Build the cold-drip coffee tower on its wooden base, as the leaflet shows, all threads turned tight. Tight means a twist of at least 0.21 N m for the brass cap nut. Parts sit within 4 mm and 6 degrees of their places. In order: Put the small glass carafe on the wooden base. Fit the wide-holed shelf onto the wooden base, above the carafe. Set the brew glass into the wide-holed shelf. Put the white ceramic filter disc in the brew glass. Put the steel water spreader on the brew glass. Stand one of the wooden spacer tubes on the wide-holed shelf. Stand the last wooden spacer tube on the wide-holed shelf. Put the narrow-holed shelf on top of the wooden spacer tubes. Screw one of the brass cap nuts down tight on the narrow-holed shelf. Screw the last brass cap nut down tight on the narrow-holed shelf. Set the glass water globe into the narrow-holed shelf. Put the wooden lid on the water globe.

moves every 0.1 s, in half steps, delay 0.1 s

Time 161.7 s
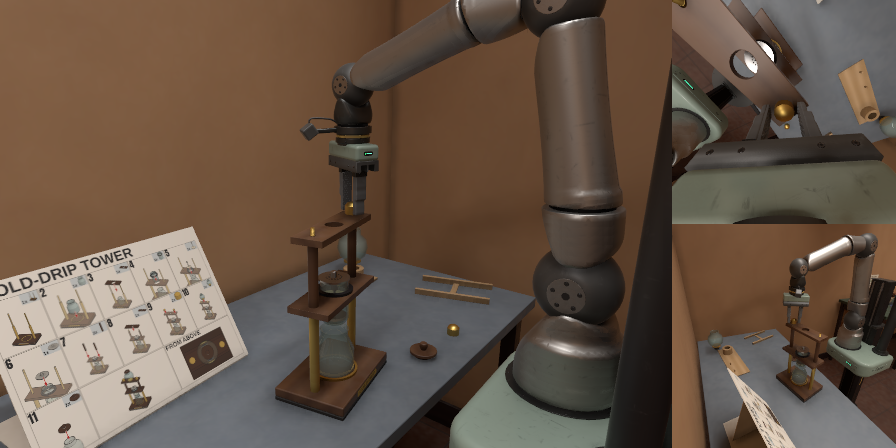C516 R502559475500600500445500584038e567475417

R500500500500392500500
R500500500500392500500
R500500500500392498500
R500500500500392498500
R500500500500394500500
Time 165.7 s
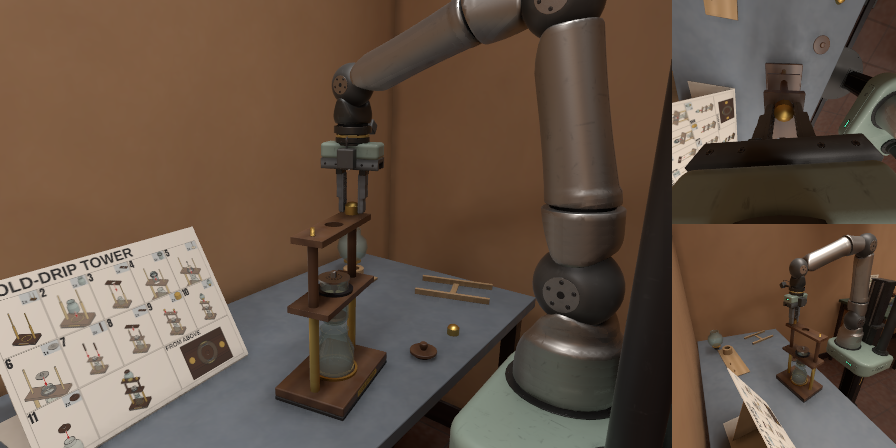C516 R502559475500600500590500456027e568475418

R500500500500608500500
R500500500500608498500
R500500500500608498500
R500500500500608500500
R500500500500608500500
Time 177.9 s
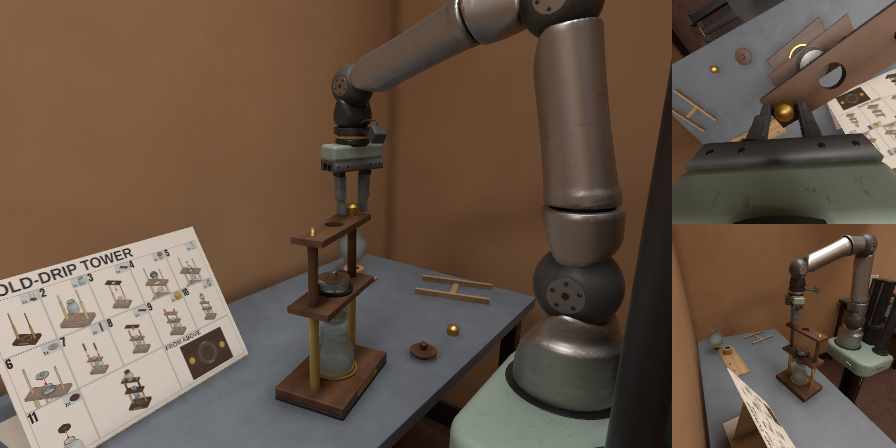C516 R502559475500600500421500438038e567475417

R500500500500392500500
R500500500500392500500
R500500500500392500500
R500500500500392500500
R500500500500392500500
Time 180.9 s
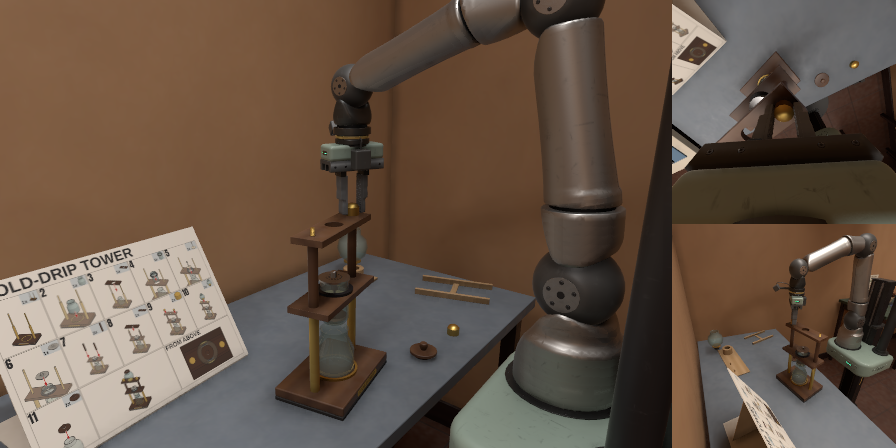C516 R502559475500600500593500536027e568475418

R500500500500606500500
R500500500500606500500
R500500500500606500500
R500500500500606500500
R500500500500606500500
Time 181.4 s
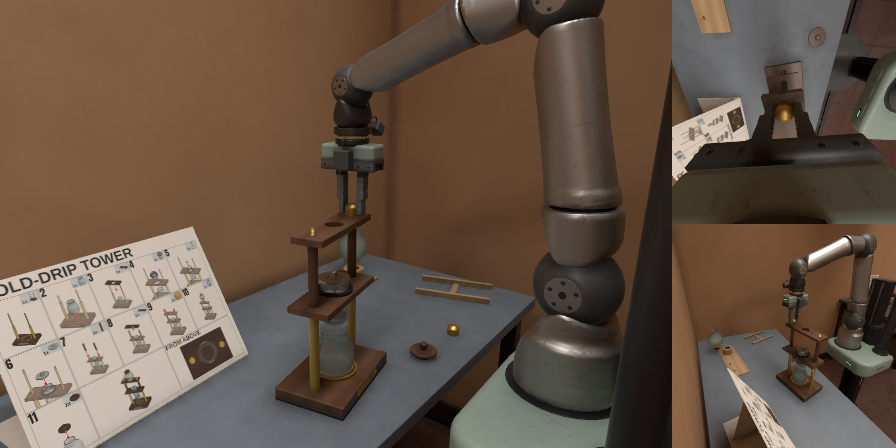C516 R502559475500600500580500440027e567475418

R500500500500606500500
R500500500500606500500
R500500500500606500500
R500500500500606500500
R500500500500606500500
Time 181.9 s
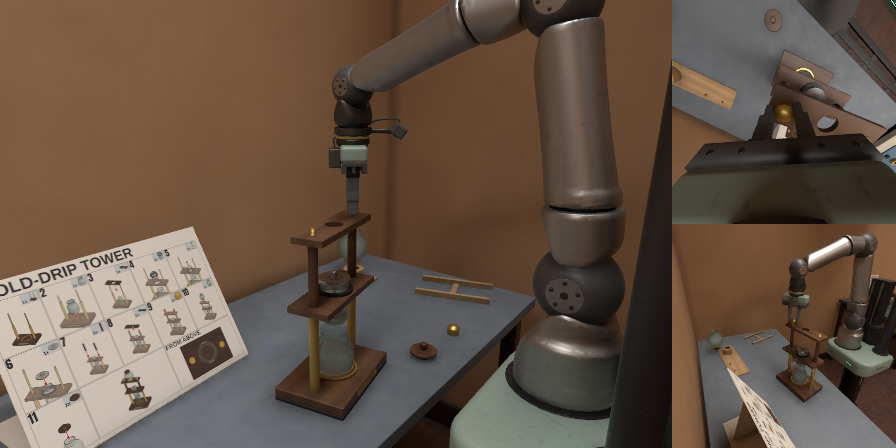C516 R502559475500600500491500400027e567475418

R500500500500606498500
R500500500500606498500
R500500500500606500500
R500500500502608500500
R500498500502608500500
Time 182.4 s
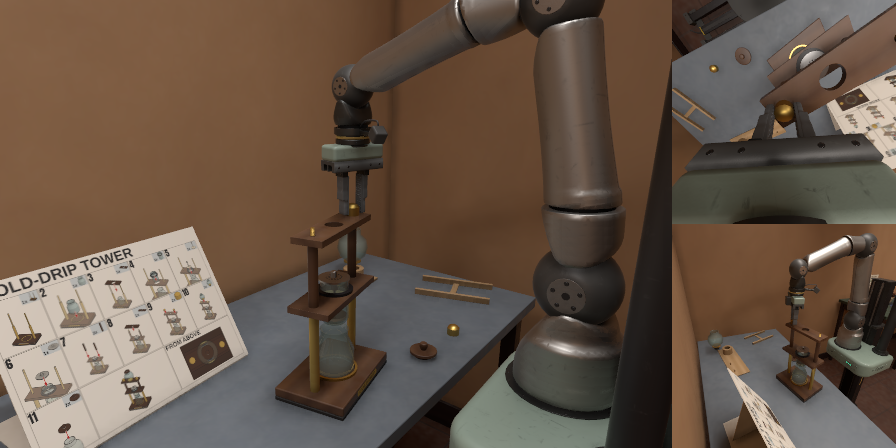C516 R502560475500600500411500454027e567475417

R500498502500606500500
R500500502500608500500
R500500500500606500500
R500500498500582500500
R500500500500554500500
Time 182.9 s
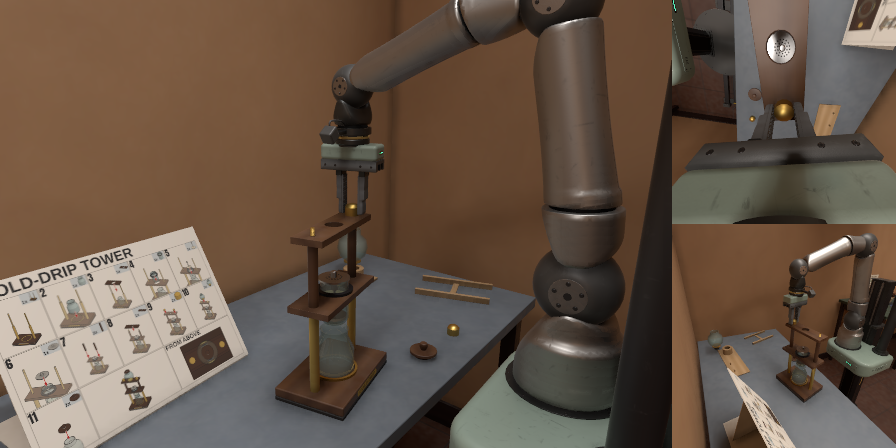C516 R502559475500600500412500548027e567475417

R500500500500530500500
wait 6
R500500498
hold
hold
R500500498500502500519
hold
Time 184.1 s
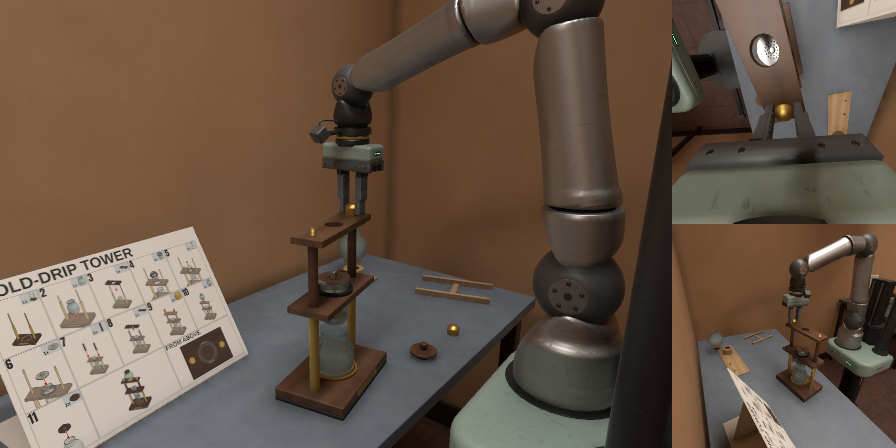C516 R502559475500600500422500563027e567475417

hold
R500500500500500500500
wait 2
R500484500
R500466502
R504460501500502500500
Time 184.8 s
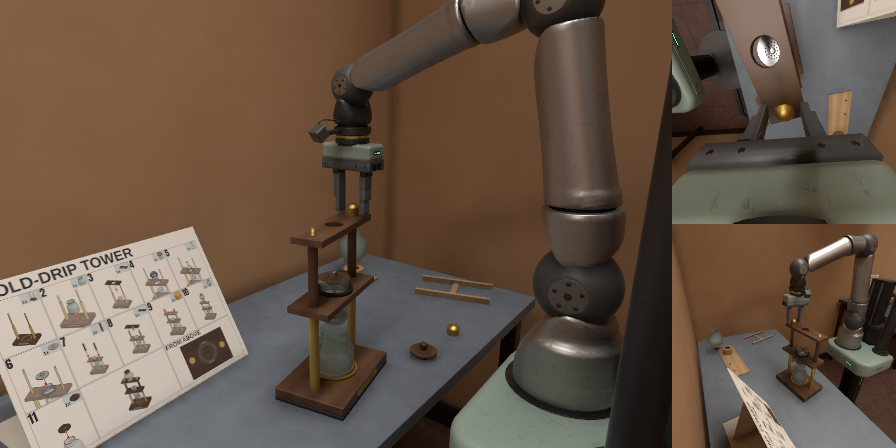C516 R502558474500600500423500563046e567475417

R509466505500506500500
R520490509500512500500
R532518513500518500500
R545544519500526500500
R554560522500532500503
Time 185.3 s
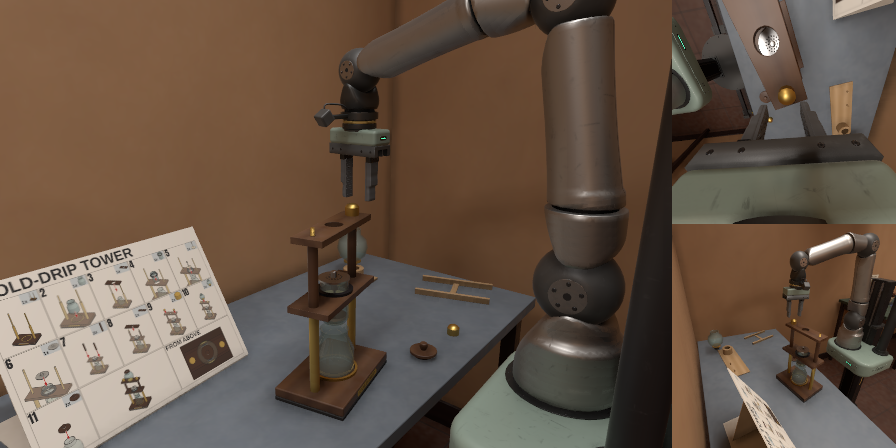C516 R506554476500600500429500570046e570474415

R556568524500534500500
R559570525500534500500
R559570525500534500500
R558568523500534500500
R558568523500534500500
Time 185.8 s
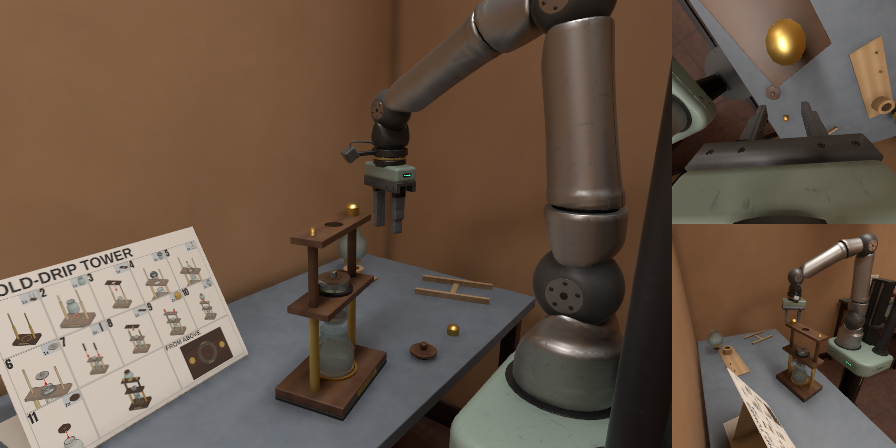C516 R522572483500600500454500589049e570474417

R559568525500534500500
R559568525500534500500
R559568525500536500500
R558568523502536498500
R558570523502534498503
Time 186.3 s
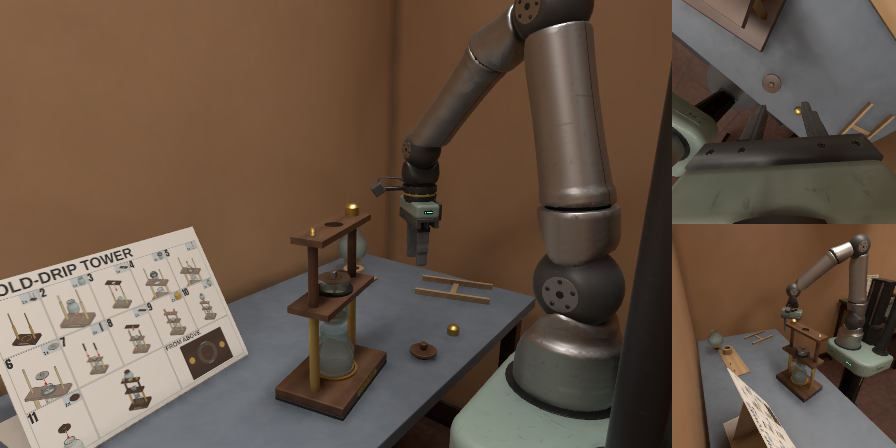C516 R538591490499600499486501599049e567476426

R557568526500534500500
R559568525500534500500
R559568525502534500500
R558568523500534500500e496528567
R554564522500532500500
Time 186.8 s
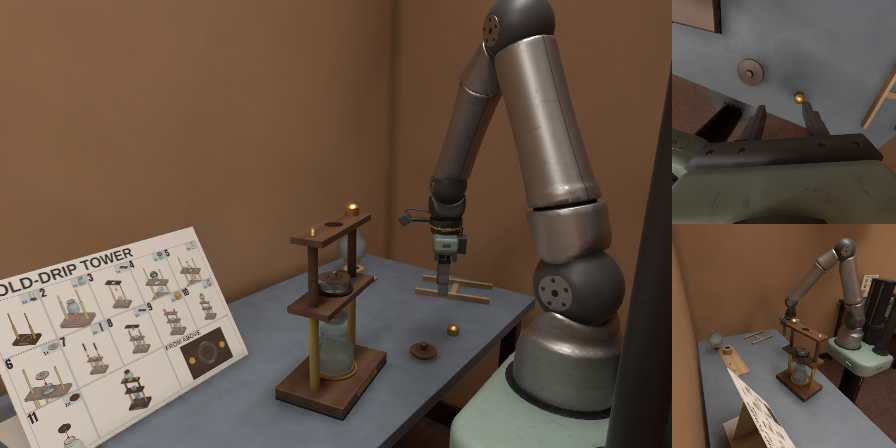C516 R555610497500600500520500598052e561481441

R548556521502528500500
R535542515502520500500
R522526509500512500500
R511512504500506500500
hold
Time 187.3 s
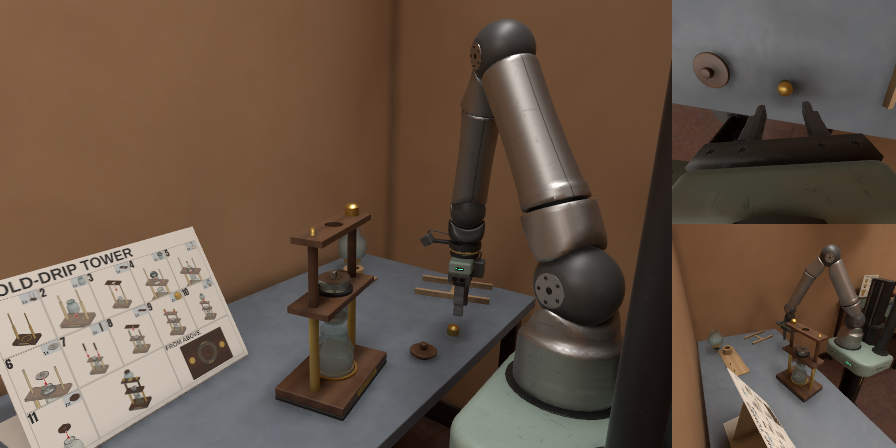C516 R566624502500600500541500591052e562488455

hold
hold
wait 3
R496514501
R490532504
R487550506
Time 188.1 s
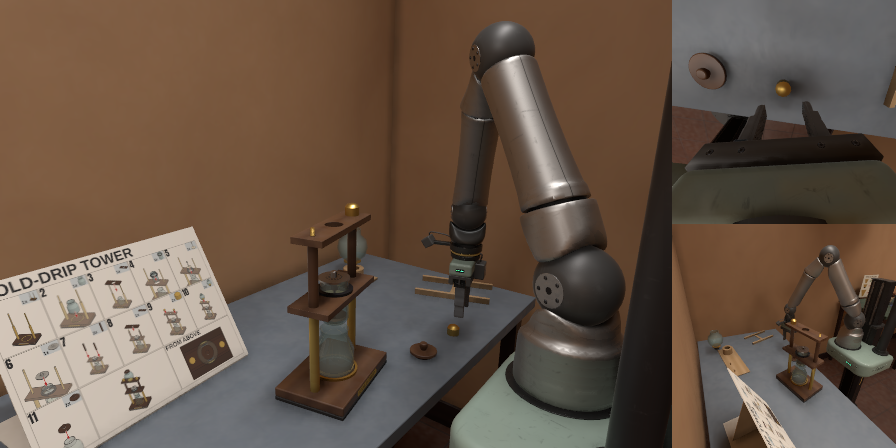C516 R566626502500600500542500591052e561489456

R487558508
R489550506
R490534504
R496516501
hold
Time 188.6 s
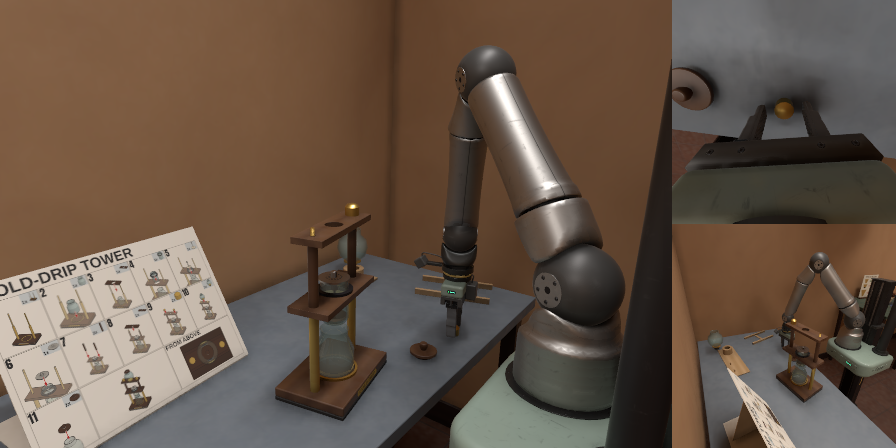C516 R563638503500600500542500591052e559497467

R500500500
hold
hold
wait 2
R500500500500500500463
hold
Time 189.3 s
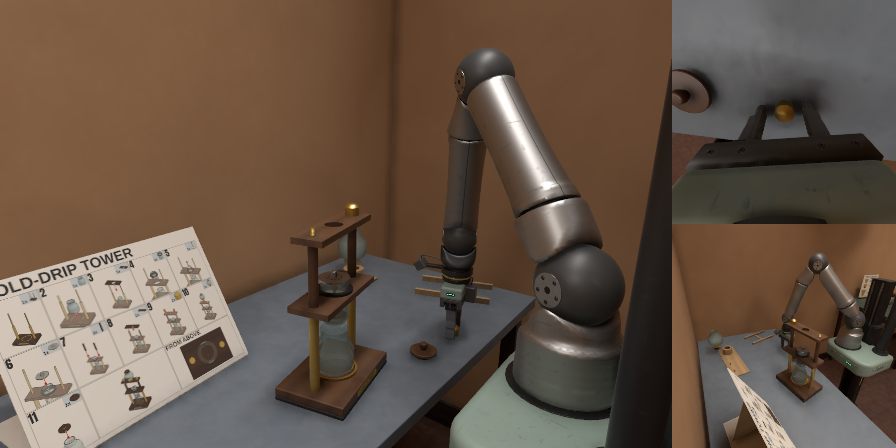C516 R563639504500600500542500591052e559498467

hold
hold
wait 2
R500490500
R500472500
R495452497500498500500
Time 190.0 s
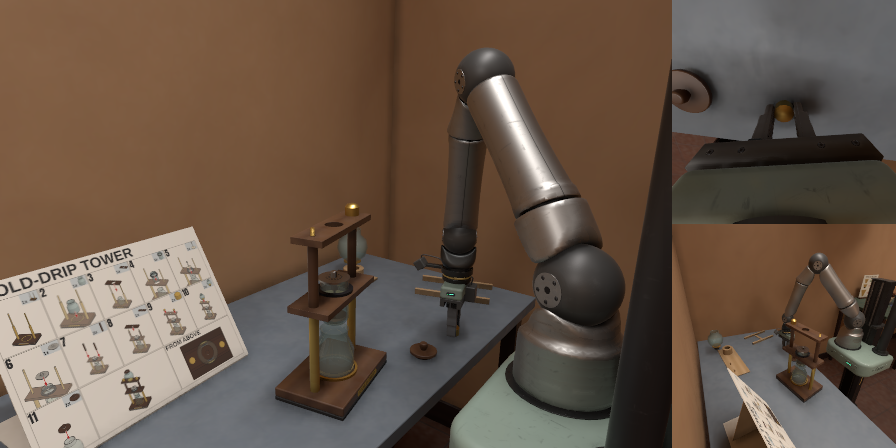C516 R563638504500600500542500591027e559497466

R488436490500494500500
R477424481500488500500
R463414471500480500500
R454410465498474500500
R452410463498472500500
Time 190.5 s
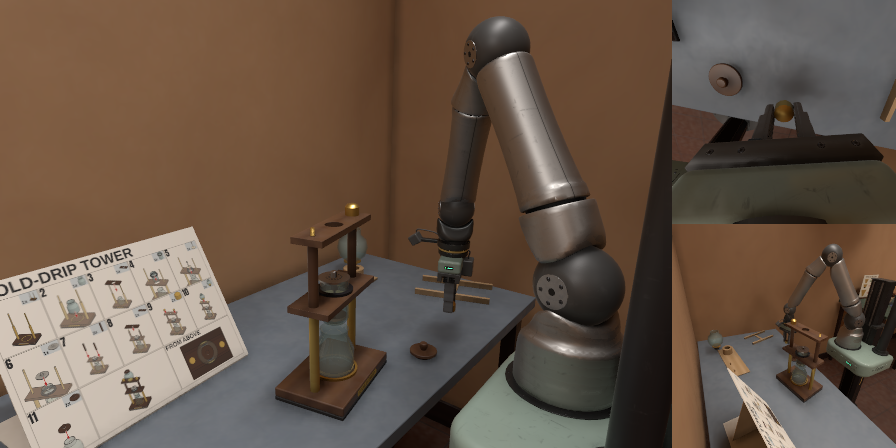C516 R557620500500600501533500594027e558486449

R452412465500474498500
R452412465500474498500
R450410463500472500500
R452410465500474500500
R452410463498474500500
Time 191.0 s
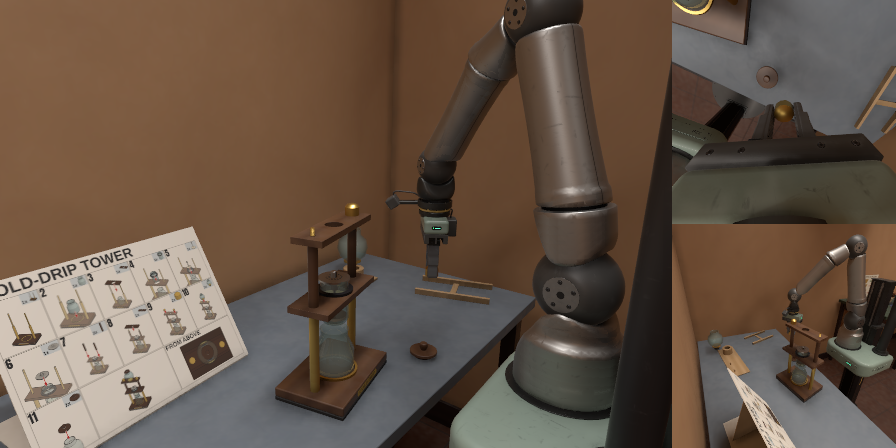C516 R544595489500600501508499600027e567476425

R452410463498474500500
R452412465500472500500
R450412465500472500500
R450412463498474500500
R449412461498472500500
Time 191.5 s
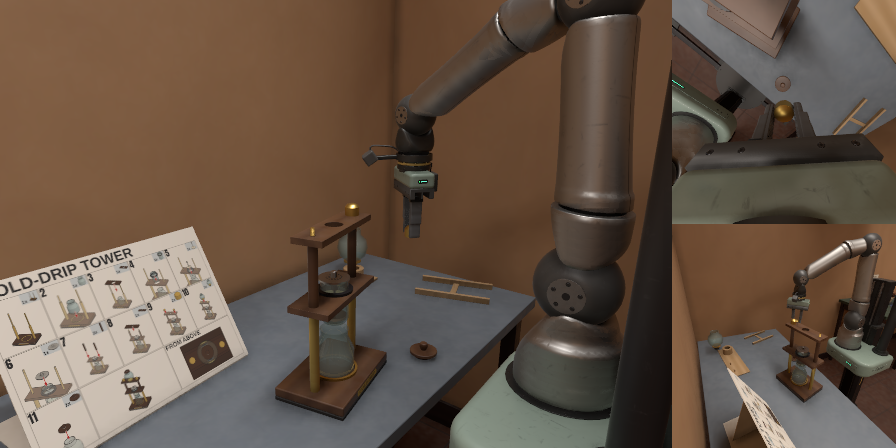C516 R531570479500600501482499598027e578473411

R445418460500470500500
R441422457500468500500
R436432453498466500500
R434448452498464500500
R434466452500464500500
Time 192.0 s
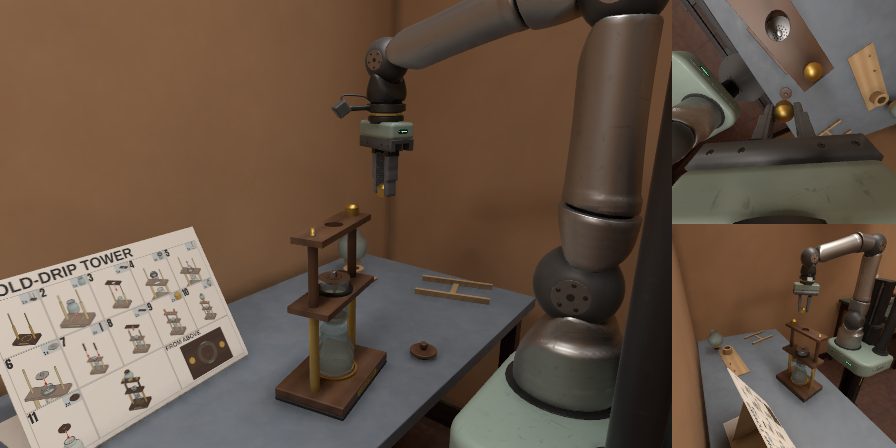C516 R515547467500600500454500589027e581473407

R434484452500464500500
R436506451500464500500
R438526455498466502500
R449532461498472502500
R466528475500482500500
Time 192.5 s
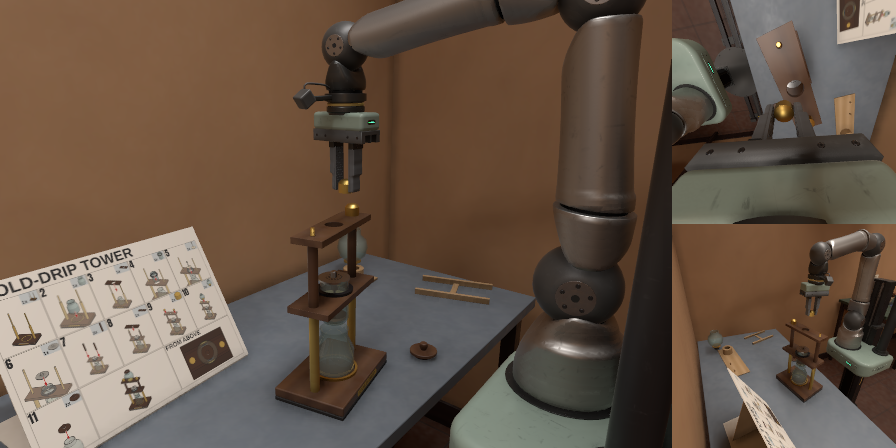C516 R497545454500600500426500567027e575473409

R481518485500490500500
R493508495
hold
hold
hold
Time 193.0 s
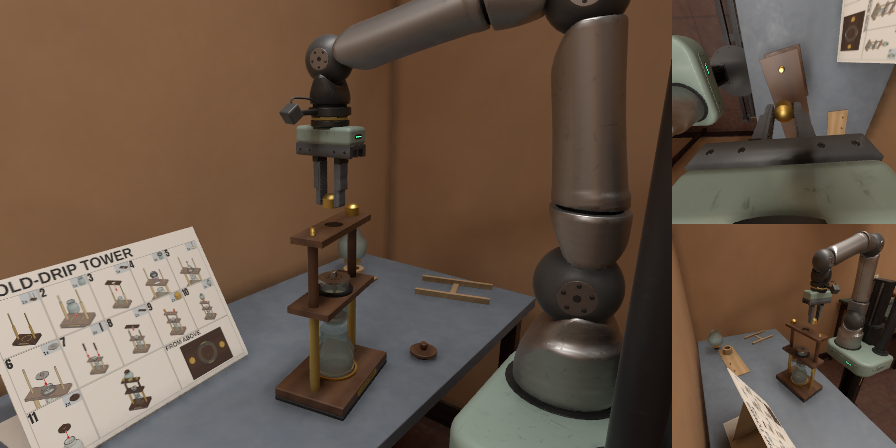C516 R492550450500600500420500560027e572474411

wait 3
R490502485
R477506471
R467512459
R465514455
R475518469
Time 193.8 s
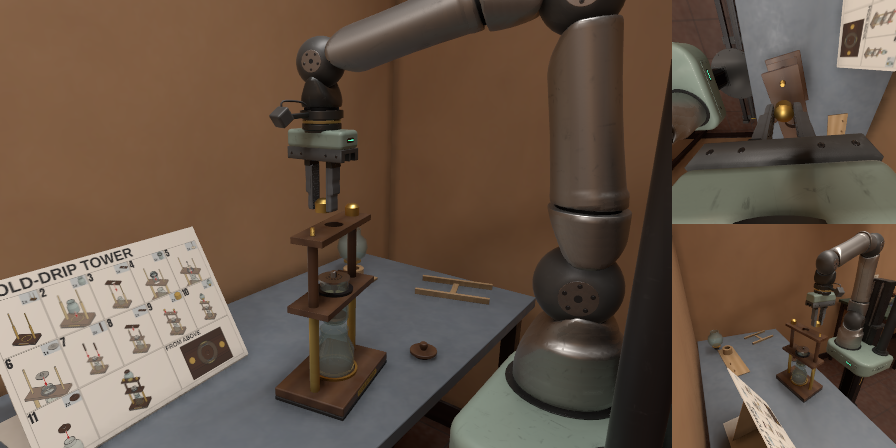C516 R488551444500600500420500560027e570474411

R490522485
R497522496
R500518498
R500516500
R500514500
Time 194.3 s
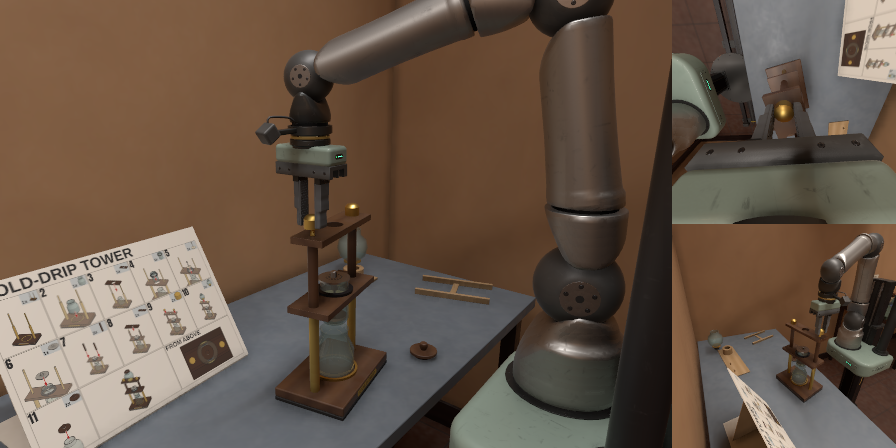C516 R484557440500600500420500560027e567474411

R500508502
R500502500
hold
R500502500
R500502500500504500500
R500500500500522500500
R500500500500544500500
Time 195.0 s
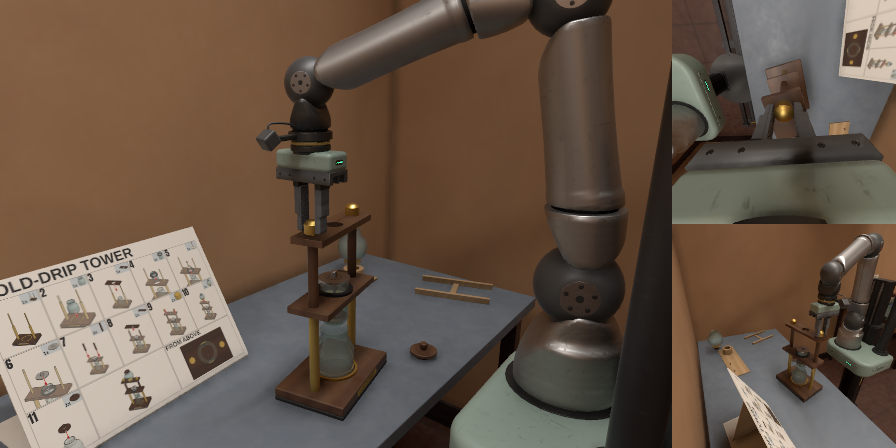C516 R484558440500600500421500561027e566474411

R500500500500566500500
R500500500500580500500
R500500500500584500500
R500500500500582500500
R500500500500564500500
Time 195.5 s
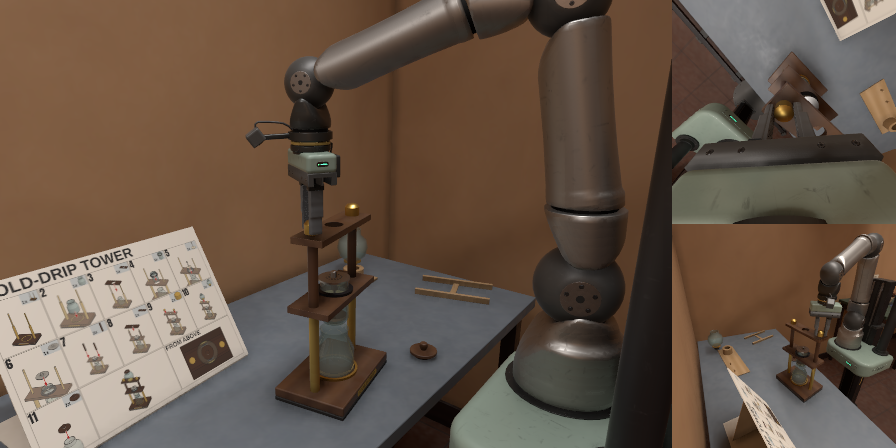C516 R484558440500600500472500596027e566474411

R500500500500542500500
R500500500500522500500
hold
hold
R500500500500500500511
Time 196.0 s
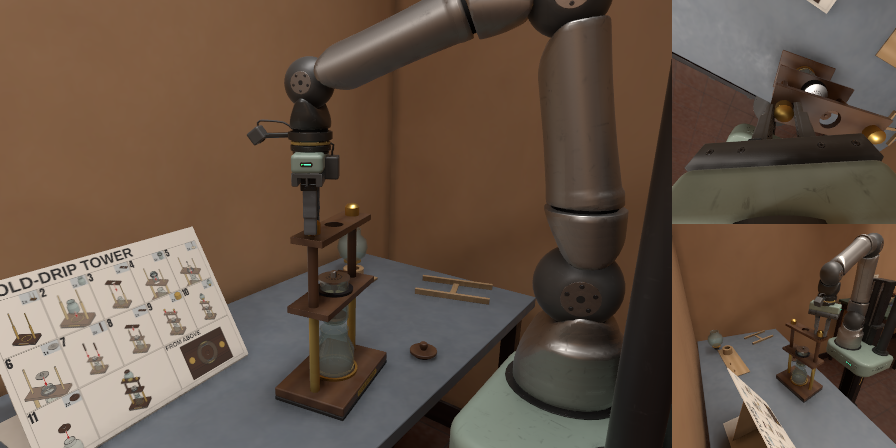C516 R484558440500600500508500600027e566474411

hold
hold
hold
R500500500500496500500
R500500500500474500500
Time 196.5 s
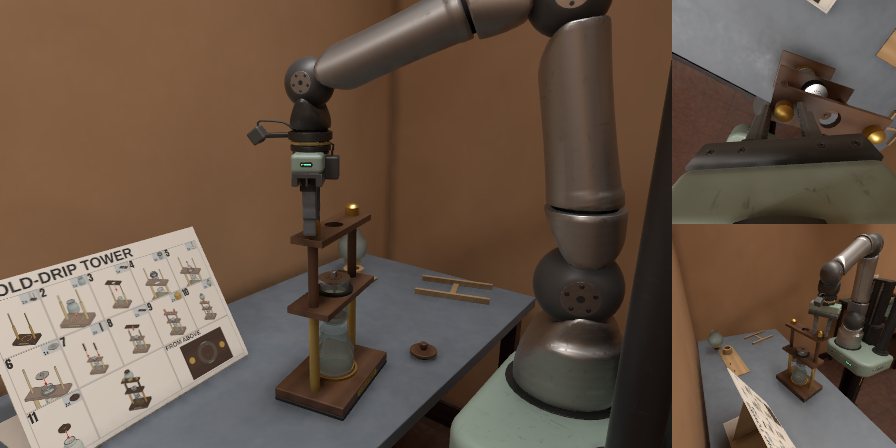C516 R484558440500600500507500600038e566474411

R500500500500446500500
R500500500500422500500
R500500500500406500500
R500500500500400500500
R500500500500400500500
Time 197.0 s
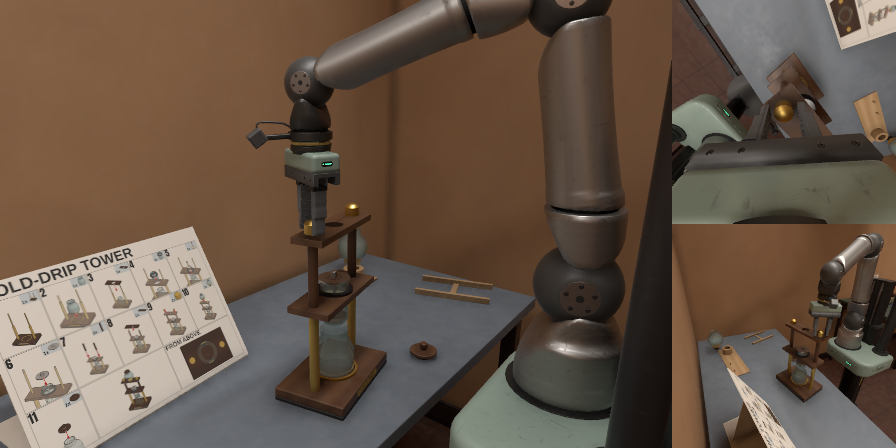C516 R484558440500600500444500583038e566474411

R502500500500400500500
R502500500500398500500
R500500500500398500500
R500500500500398500500
R500500500500398500500
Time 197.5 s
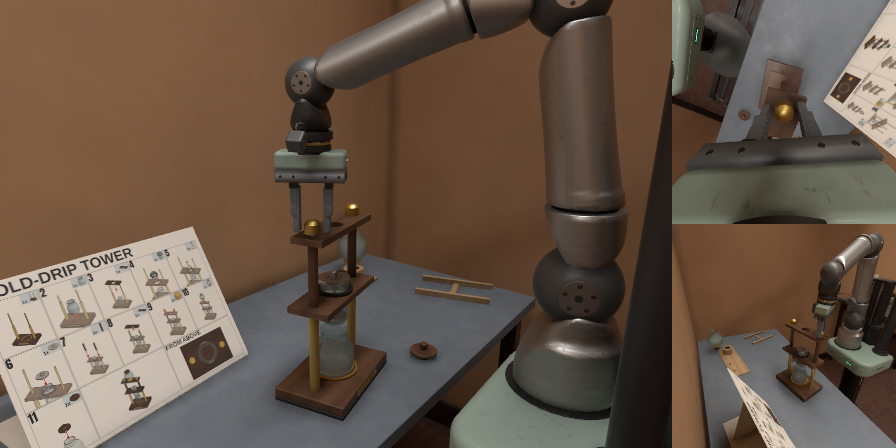C516 R484558440500600500400500501038e567474411

R500500500500398500500
R500500502500400500500
R500500500500400500500
R500500500500398500500
R500500500500398500500
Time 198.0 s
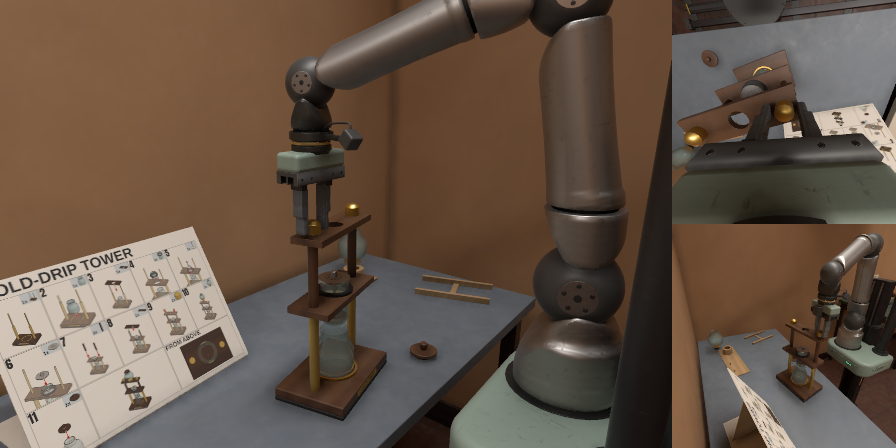C516 R484558440500600500443500418038e567474412

R500500500500398500500
R500500500500398500500
R500500500500398500500
R500500500500398500500
R500500500500398500500
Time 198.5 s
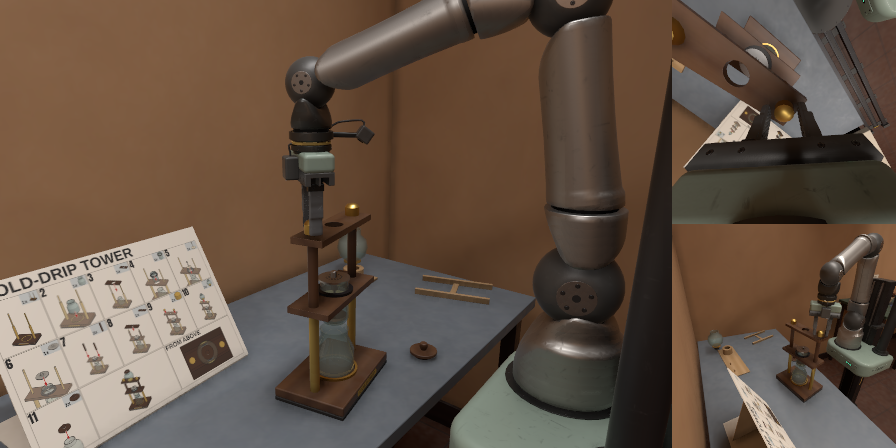C516 R485558440500600500536500407038e567474412

R500500500500398500500
R500500500500400500500
R500500500500400500500
R500500500500398500500
R500500500500398502500
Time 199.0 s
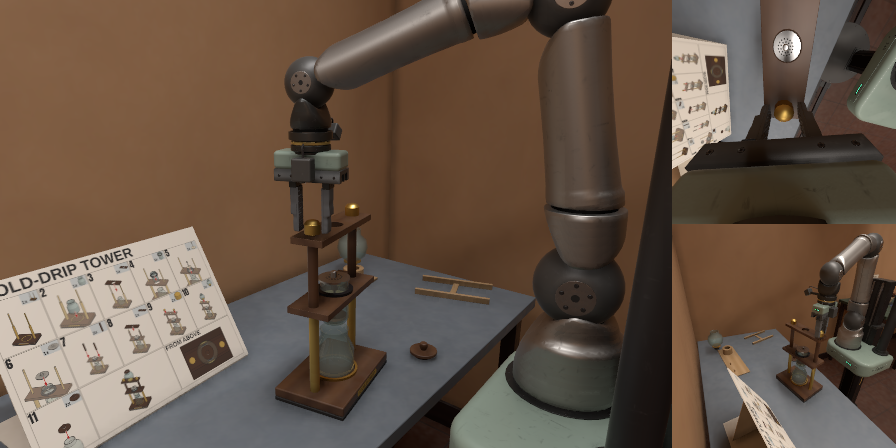C516 R484558440500600500597500477038e567474412

R500500500500398502500
R500500500500402500500
R500500500500424500500
R500500500500450500500
R500500500500474500500
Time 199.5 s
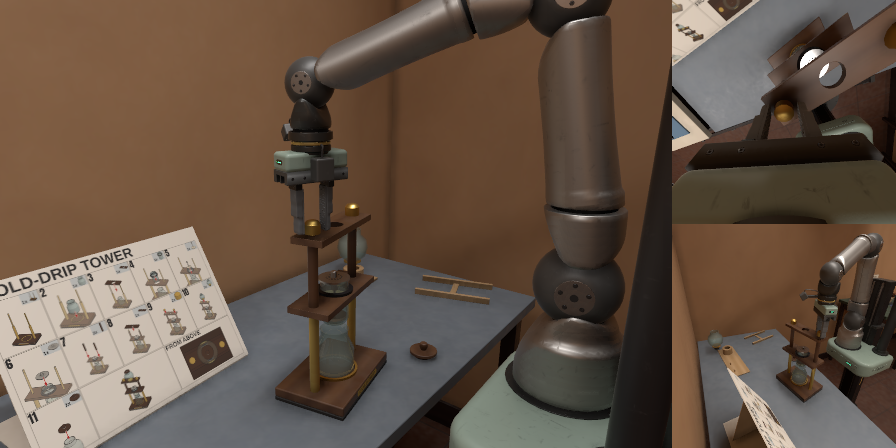C516 R484558440500600500582500557038e567474412

hold
hold
hold
R500500500500500500477
hold
hold
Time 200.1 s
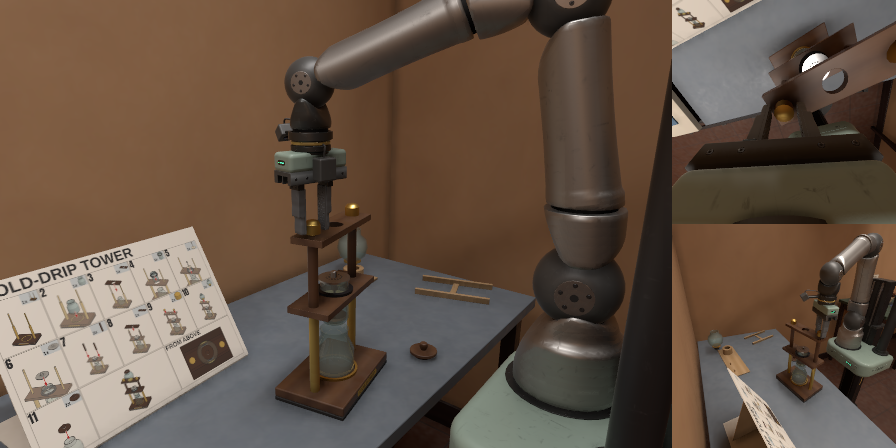C516 R484558440500600500577500563027e567474412

hold
R500500500500516500500
R500500500500542500500
R500500500500566500500
R500500500500588500500
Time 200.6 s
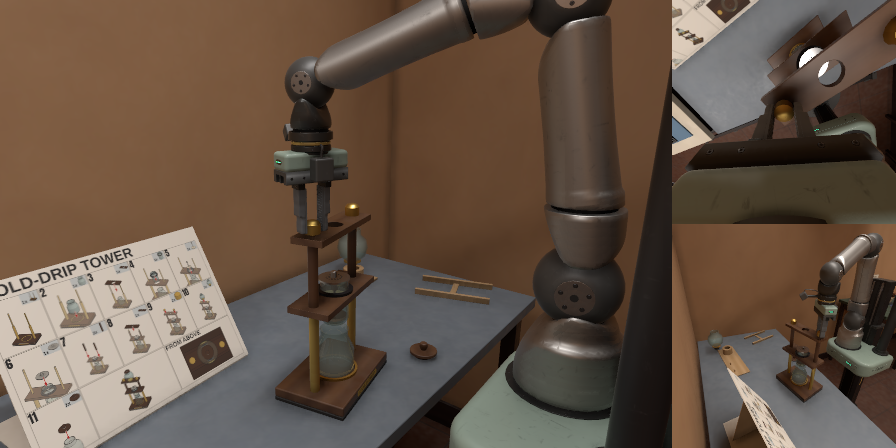C516 R484558440500600500589500545027e567474412

R500500500500598500500
R500500500500602500500
R500500500500604500500
R500500500500604500500
R500500500500602498500
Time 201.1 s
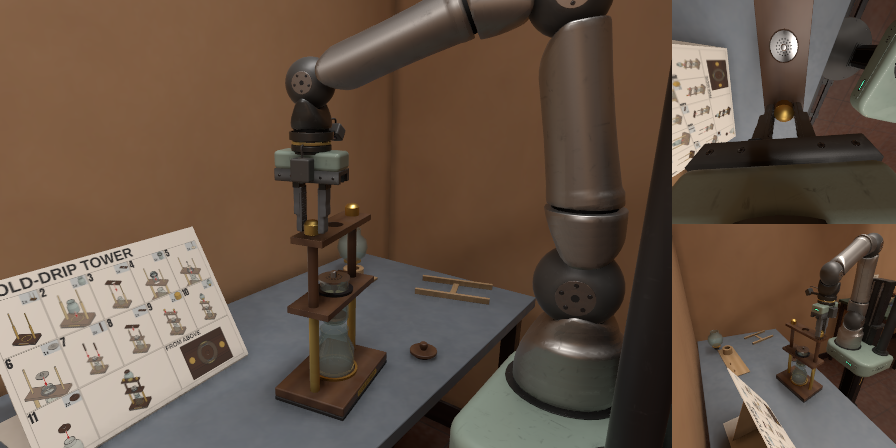C516 R484558440500600500589500454027e567474412

R500500500500602498500
R500500500500602500500
R500500500500604500500
R500500500500604500500
R500500500500604500500
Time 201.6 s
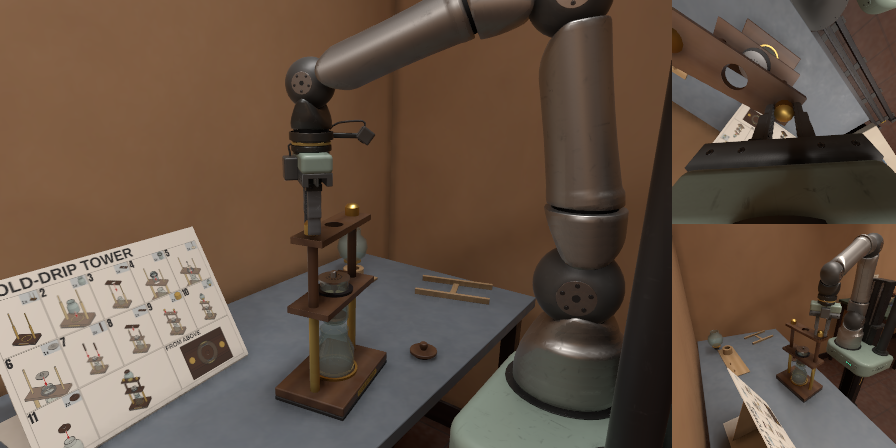C516 R484559440500600500510500401027e567474412

R500500500498602500500
R500500500498602500500
R500500500500604500500
R500500500500604500500
R500500500498602500500
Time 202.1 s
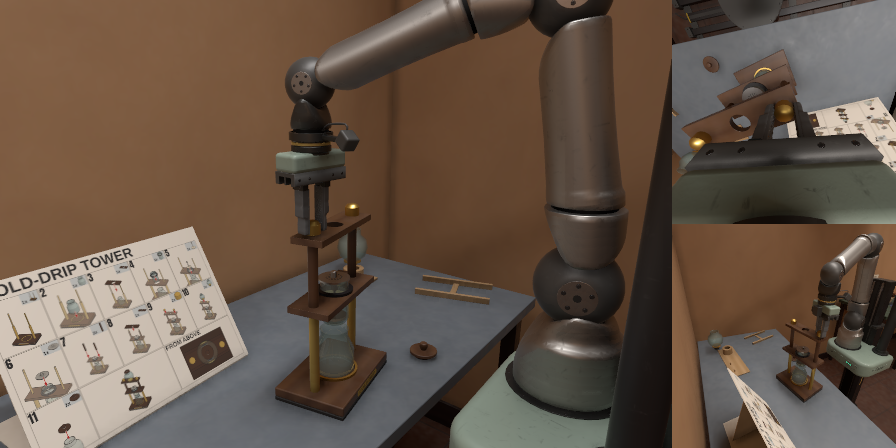C516 R484559440500600500423500437027e567474412

R500500500498602500500
R500500500500604500500
R500500500500604500500
R500500500498604500500
R500500500500602500500
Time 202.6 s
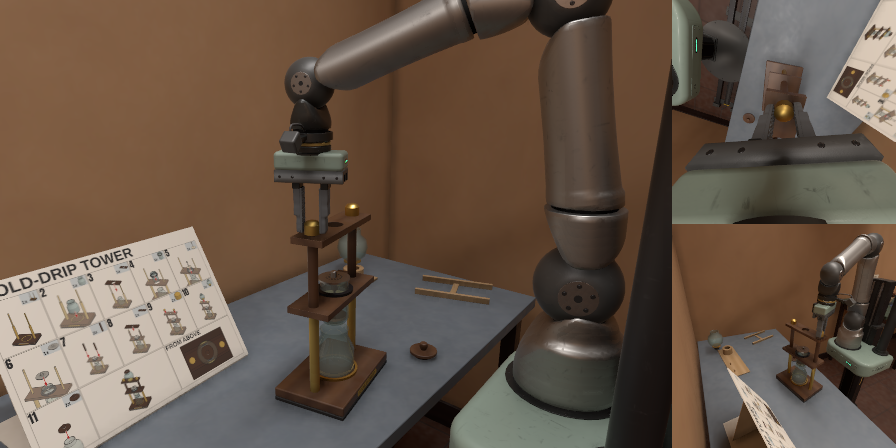C516 R484559440500600500405500530027e567474412

R500500500500602500500
R500500500500602500500
R500500500500590500500
R500500500500566500500
R500500500500538500500
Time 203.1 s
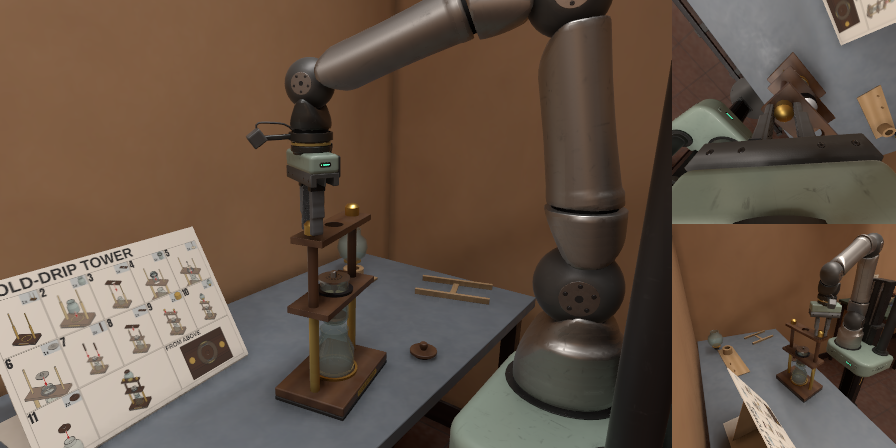C516 R484559440500600500464500593027e566474412

R500500500500516500500
hold
hold
R500500500500500500511
hold
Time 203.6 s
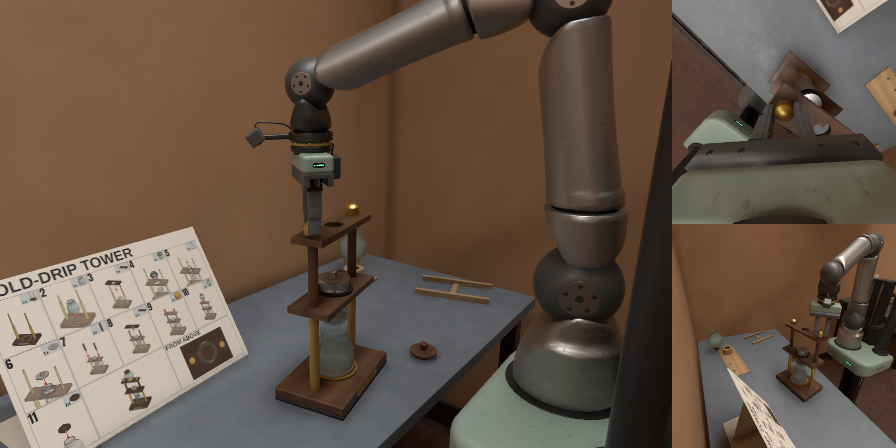C516 R484559440500600500475500597032e566474411

R500500500500494500500
R500500500500472500500
R500500500500446500500
R500500500500422500500
R500500500500404500500
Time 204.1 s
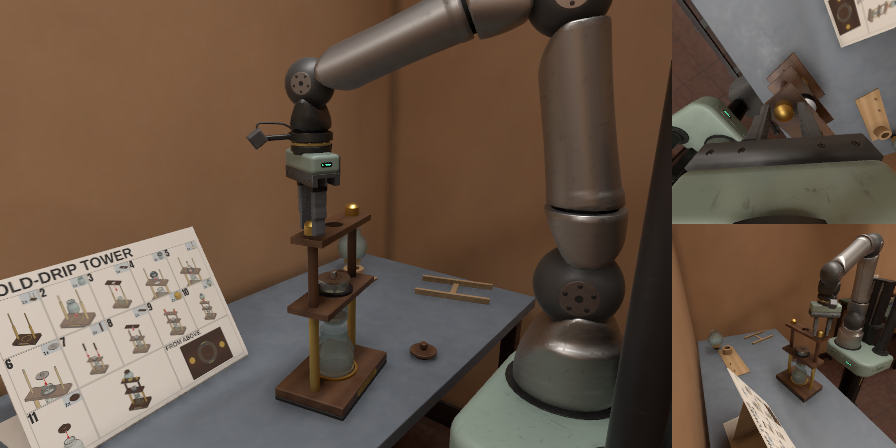C516 R484559440500600500448500586038e566474412

R500500500500398500500
R500500500500398500500
R500500500500398500500
R500500500500398500500
R500500500500398500500
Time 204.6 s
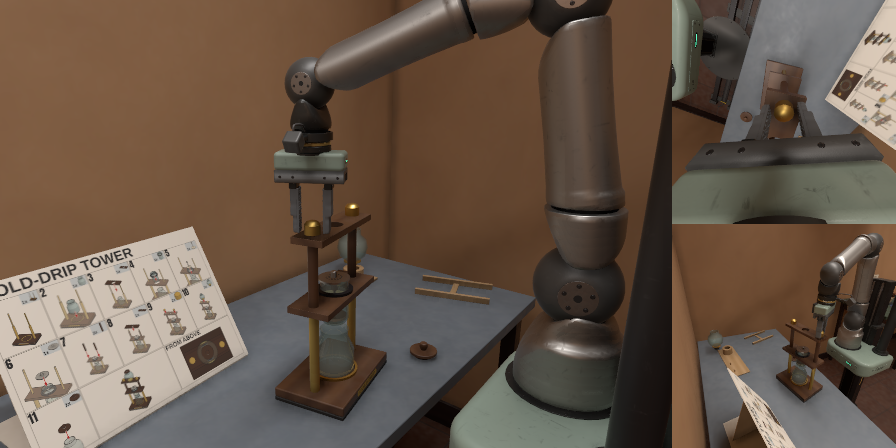C516 R484559440500600500400500506038e567474412

R500500500500398500500
R500500500500398500500
R500500500500396500500
R500500500500396500500
R500500500500398500500
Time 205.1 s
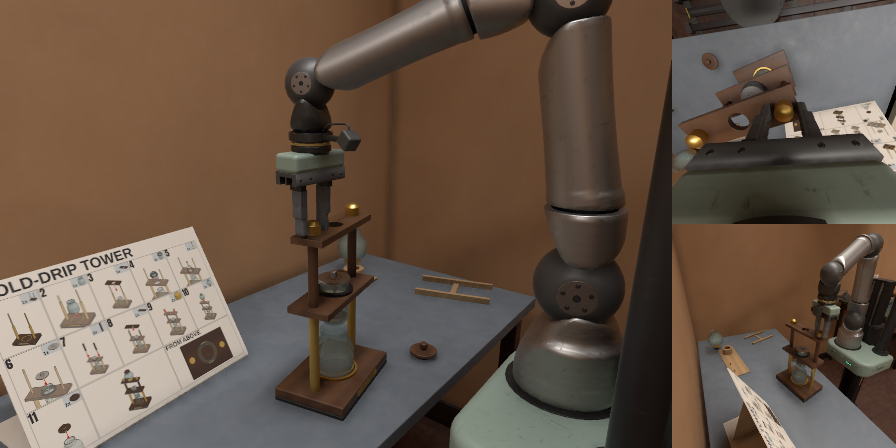C516 R484559440500600500440500420038e567474412

R500500500500398500500
R500500500500398500500
R500500500500396500500
R500500500500396500500
R500500500500398500500
